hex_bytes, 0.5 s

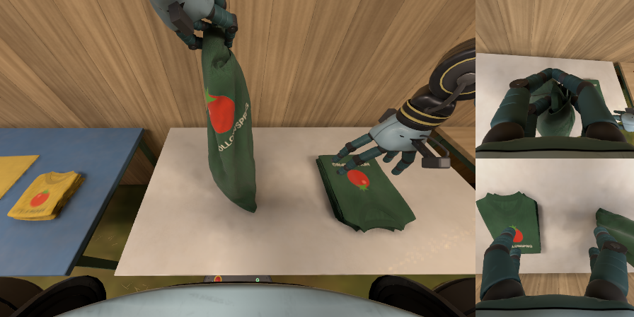R 315 316 227, 0 100 0, -100 0 0, 112, tips 19 -66 131, 19 66 131, -19 66 131, -19 -66 131. L -44 95 371, 32 65 69, 94 -32 -13, 0, tips 19 1 131, 19 -8 133, -19 3 127, -19 22 130. Base. Head 0 52. Camera 676, 0 79 61, 100 0 0

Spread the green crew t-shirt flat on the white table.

7FC8075A48008008000008008008008008008008008008008008008009998C7670800800800FF6800800800800800800800800800800800800800800800800800
